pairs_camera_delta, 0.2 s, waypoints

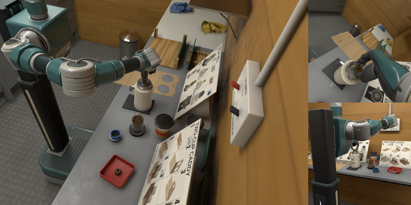R -48 -116 1104, -9 69 72, 0 -72 69, 15, tips 15 30 124, 24 60 125, 6 60 125, -10 43 56, -22 42 51. Base. Camera 912, 8 -69 -72

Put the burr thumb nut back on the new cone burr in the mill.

position x=-2 y=+0 z=+0 rotation rx=+1.8 ry=-16.3 rz=-17.5 grip=+4 thumb thumb_x=+0 thumb_y=-2 thumb_z=+0 index index_x=+0 index_y=+3 index_z=+0 middle middle_x=+0 middle_y=+2 middle_z=+0 ring ring_x=+0 ring_y=+0 ring_z=+0 little little_x=+0 little_y=+0 little_z=+0 | base forward=+0 left=+0 turn_left=+0.0
